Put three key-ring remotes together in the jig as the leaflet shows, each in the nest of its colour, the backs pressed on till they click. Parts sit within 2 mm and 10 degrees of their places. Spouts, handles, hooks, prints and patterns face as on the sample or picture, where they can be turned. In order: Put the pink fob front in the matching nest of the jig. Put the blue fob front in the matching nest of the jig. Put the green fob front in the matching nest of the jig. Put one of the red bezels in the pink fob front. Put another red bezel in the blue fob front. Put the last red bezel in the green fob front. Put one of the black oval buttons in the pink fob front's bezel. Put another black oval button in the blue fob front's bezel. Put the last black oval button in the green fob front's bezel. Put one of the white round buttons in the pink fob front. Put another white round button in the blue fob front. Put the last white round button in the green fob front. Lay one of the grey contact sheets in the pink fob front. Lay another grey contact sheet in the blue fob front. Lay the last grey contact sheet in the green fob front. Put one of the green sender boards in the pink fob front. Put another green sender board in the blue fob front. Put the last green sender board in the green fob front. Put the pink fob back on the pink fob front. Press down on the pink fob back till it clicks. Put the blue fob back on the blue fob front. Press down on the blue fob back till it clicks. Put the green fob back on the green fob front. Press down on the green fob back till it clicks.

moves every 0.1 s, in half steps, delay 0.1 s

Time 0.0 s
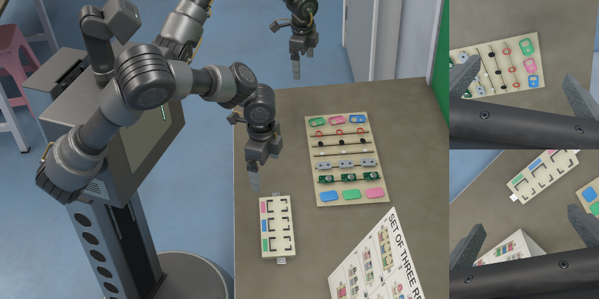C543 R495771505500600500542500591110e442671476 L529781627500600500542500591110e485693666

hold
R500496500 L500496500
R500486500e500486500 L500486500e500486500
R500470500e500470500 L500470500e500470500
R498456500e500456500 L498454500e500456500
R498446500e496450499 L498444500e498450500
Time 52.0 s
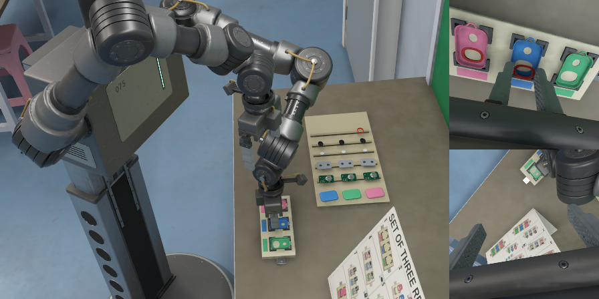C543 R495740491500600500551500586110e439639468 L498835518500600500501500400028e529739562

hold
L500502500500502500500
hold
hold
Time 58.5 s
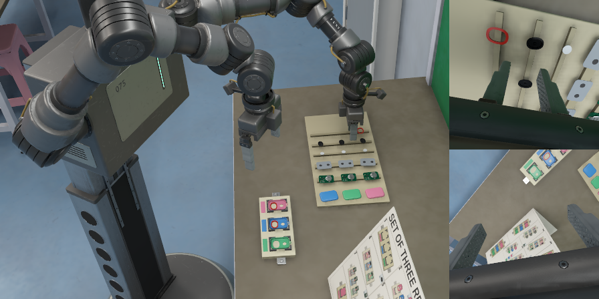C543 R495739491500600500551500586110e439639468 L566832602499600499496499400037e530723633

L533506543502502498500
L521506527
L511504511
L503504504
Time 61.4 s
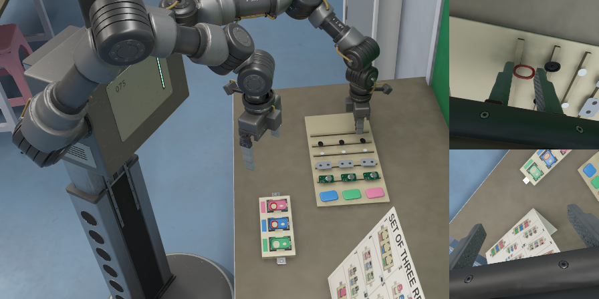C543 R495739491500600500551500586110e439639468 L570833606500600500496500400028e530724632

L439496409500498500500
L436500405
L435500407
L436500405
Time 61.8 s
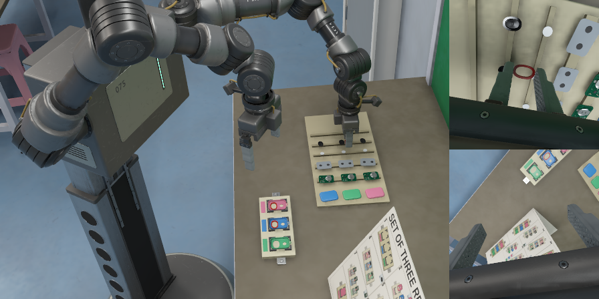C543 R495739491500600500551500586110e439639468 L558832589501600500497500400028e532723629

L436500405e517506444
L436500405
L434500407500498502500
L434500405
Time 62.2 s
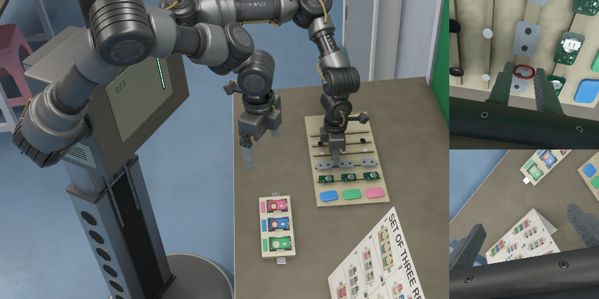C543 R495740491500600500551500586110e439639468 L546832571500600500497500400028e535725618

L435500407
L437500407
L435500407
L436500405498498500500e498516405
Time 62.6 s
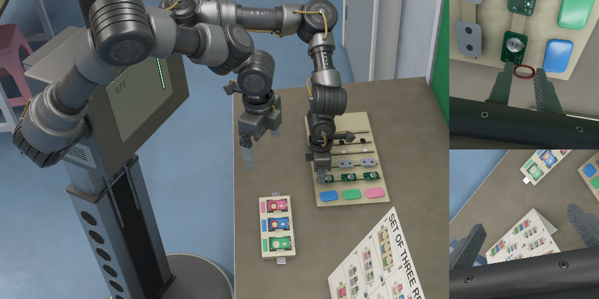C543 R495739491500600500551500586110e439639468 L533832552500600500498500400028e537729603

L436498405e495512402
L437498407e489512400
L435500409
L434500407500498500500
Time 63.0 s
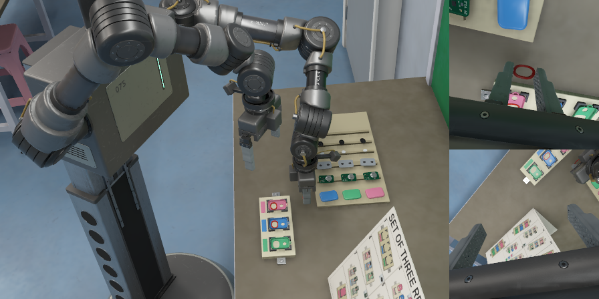C543 R495739491500600500551500586110e439639468 L520832534500600500499500400028e536732584

L435500407
L437500409
L441500414
L449502427
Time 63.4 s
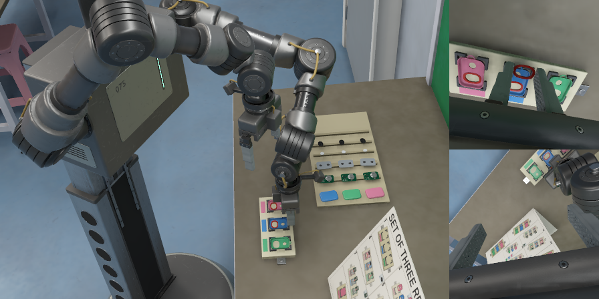C543 R495739491500600500551500586110e439639468 L508832515500600500500500400028e531735564

L457504440
L471510458
L481514473
L492516487
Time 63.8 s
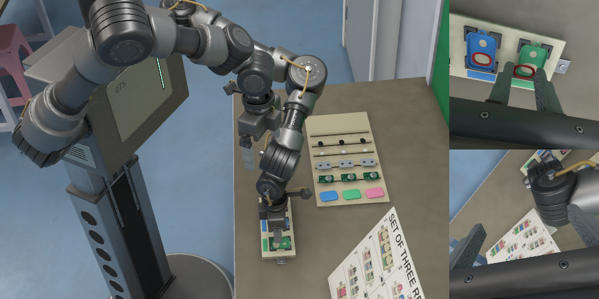C543 R495739491500600500551500586110e439639468 L499833503500600500500500400028e524738551

L499516496
L500514500
L500510500500498500500
hold
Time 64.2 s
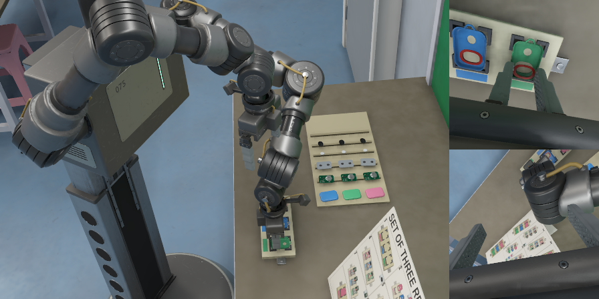C543 R495739491500600500551500586110e439639468 L498836501500600500500500400028e522740549

L498502500
hold
hold
hold
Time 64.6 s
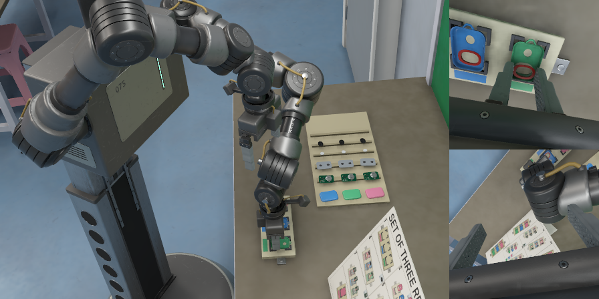C543 R495739491500600500551500586110e439639468 L498837501500600500501500400028e522740549

hold
L500498500500500500505
hold
hold
L500500500
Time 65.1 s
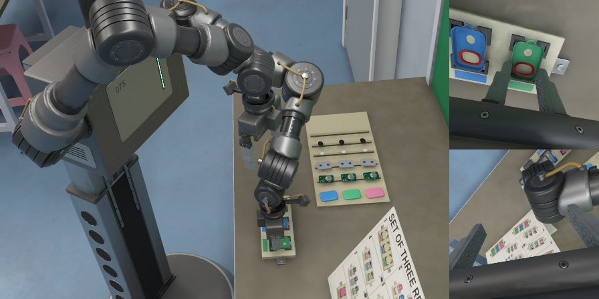C543 R495739491500600500551500586110e439639468 L498836501500600500501500400033e522740549

hold
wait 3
L500500500
L502500500500502500474
hold
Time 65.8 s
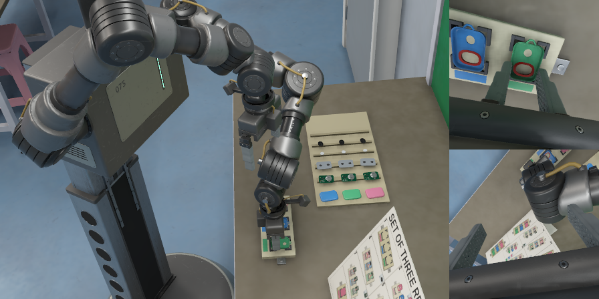C543 R495739491500600500551500586110e439639468 L498836501500600500500500400033e522740549

hold
hold
hold
hold
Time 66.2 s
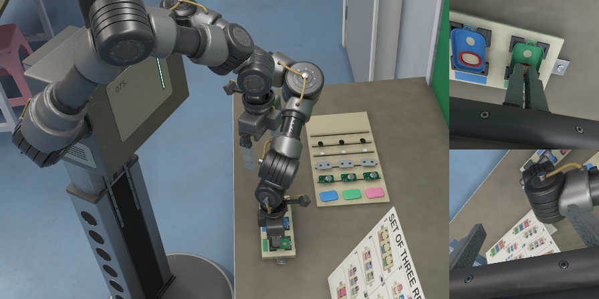C543 R495739491500600500551500586110e439639468 L498836501500600500500500400005e522740550

hold
L500504502
L500508502e499498496
L500508500
L500504498
L502502500
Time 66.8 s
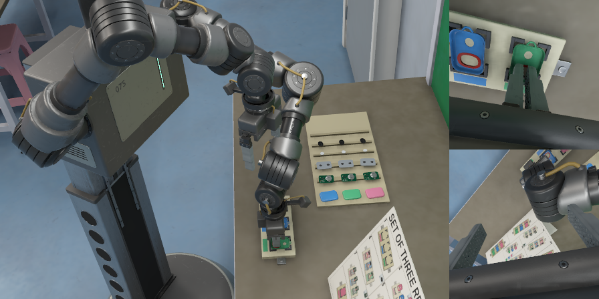C543 R495739491500600500551500586110e439639468 L498838501500600500500500400005e522740549

hold
L504502501
L504500501
L502494500
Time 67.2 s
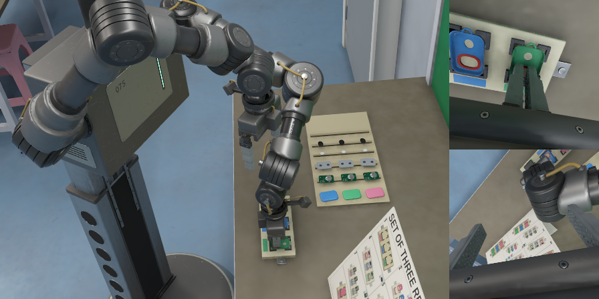C543 R495740491500600500551500586110e439639468 L499838501500600500500500400005e522740549

L500488500
L500488498
L500492500500500500532
hold
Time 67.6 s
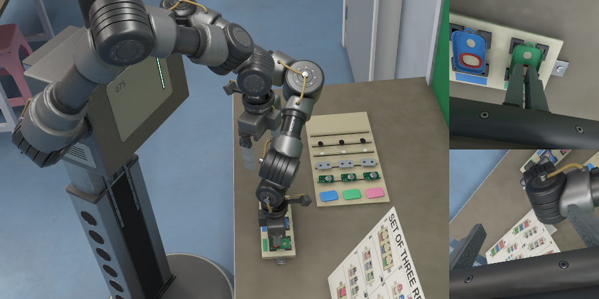C543 R495739491500600500551500586110e439639468 L499836501500600500500500400005e523739549

hold
hold
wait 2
L500496500
L502490502
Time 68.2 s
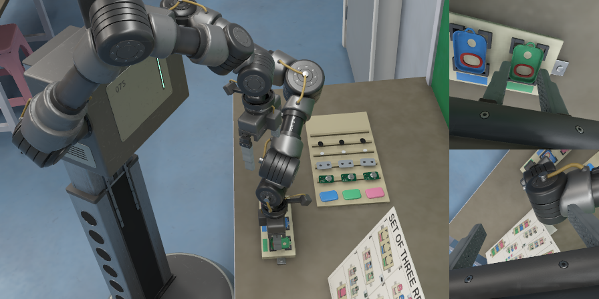C543 R495739491500600500551500586110e439639468 L499836501500600500500500400037e523739549

L505484511
L511482526500498500494
L522484551
L533488575500496500500
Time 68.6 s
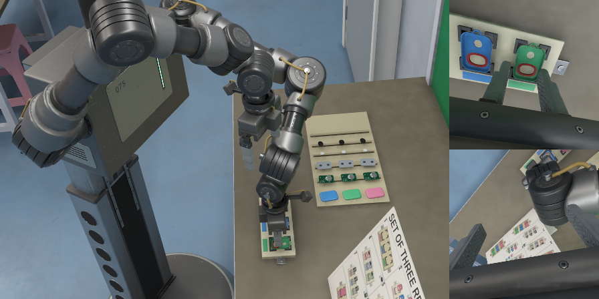C543 R495739490500600500551500586110e439639468 L500833503500600500500500400034e525737552

L540492596500496500500
L545496607500496500500
L546500613500496500500
L544500611500496500500e528486613
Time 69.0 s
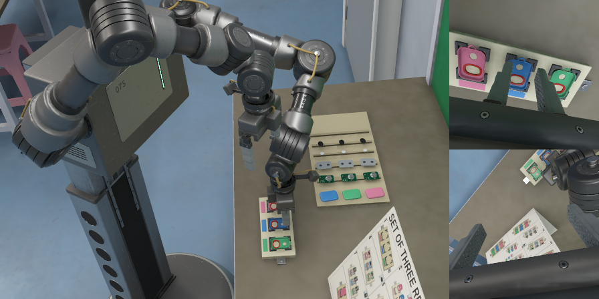C543 R495740491500600500551500586110e439639468 L507832520500600499503499400031e532735569

L546500611502496500500e521482614
L546500609502496500500e514482613
L546500611502496500500e505486618
L546500613500494500500e498482621
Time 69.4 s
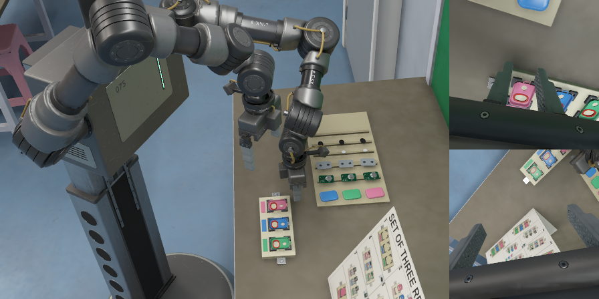C543 R495739491500600500551500586110e439639468 L516832542500600500505500400031e537733591

L546500613e490482620
L544500611500496500500e485478615
L546500613500496500500
L546500611500494500500
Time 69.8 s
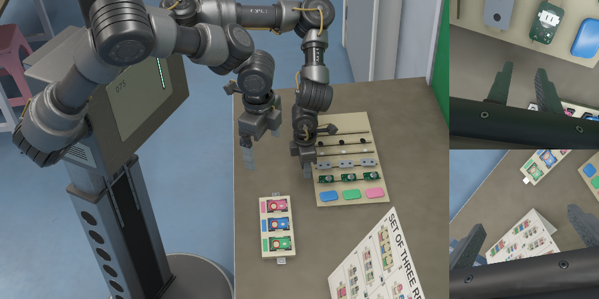C543 R495740491500600500551500586110e439639468 L525832564500600500508500400031e535729615

L546500609
L543500602500496500500
L537502588500496500500
L531502573
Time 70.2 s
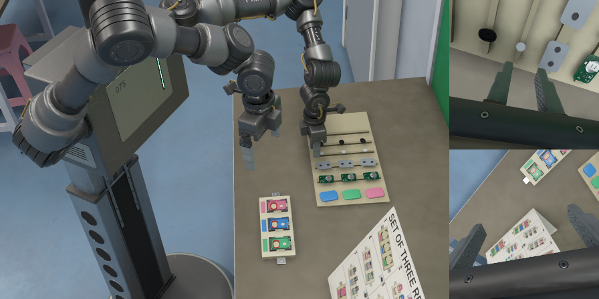C543 R495739491500600500551500586110e439639468 L534832586500600499511499401031e529725635

L520504549
L512504532
L506504515
L503504506
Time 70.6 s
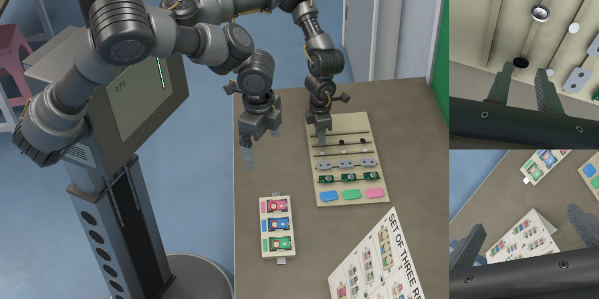C543 R495739491500600500551500586110e439639468 L539833597500600499513499401031e525724643

L500502500
hold
L500500498500498500500
hold
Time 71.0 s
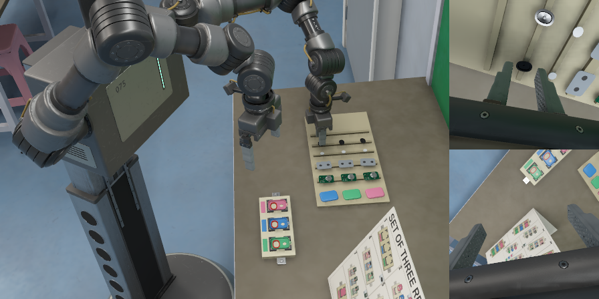C543 R495739491500600500551500586110e439639468 L539833598500600500513500401031e525724643

hold
L498506500
L498512500e505500491
L500518500
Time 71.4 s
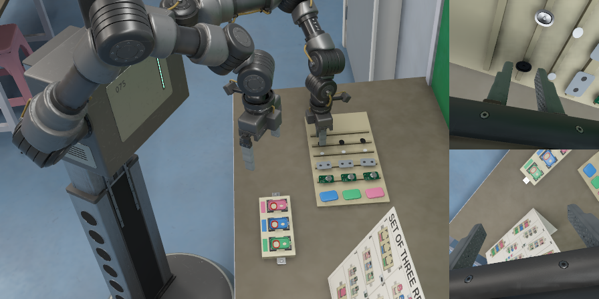C543 R495739491500600500551500586110e439639468 L539833598500600500513500401031e525725643

L502516500
L500514500
L498508500
hold
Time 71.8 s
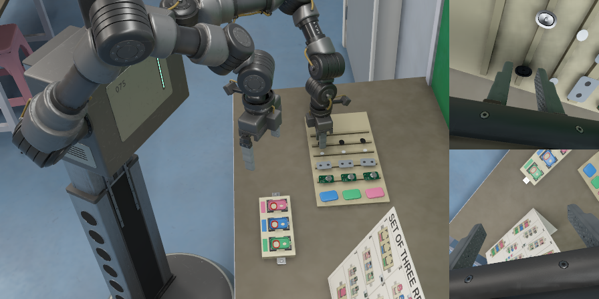C543 R495740491500600500551500586110e439639468 L539837598500600500514500401031e526725641

hold
L500500500500500500490
hold
hold
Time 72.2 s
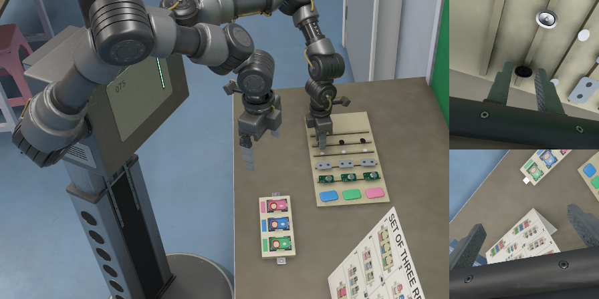C543 R495739491500600500551500586110e439639468 L539837598500600500514500401030e526726641

hold
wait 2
L500494500
L498488498
L493480491
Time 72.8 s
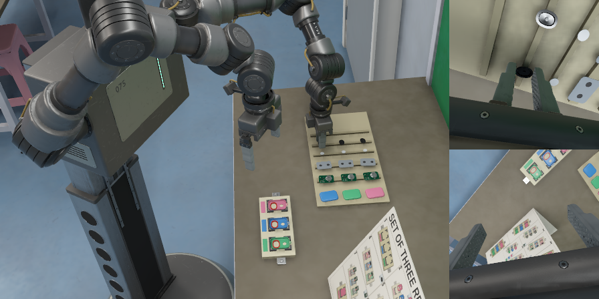C543 R495739491500600500551500586110e439639468 L539837598500600500513500401023e526726641

L484476480
L471476458500502500500
L458482436500504500500
L448490419500506500500
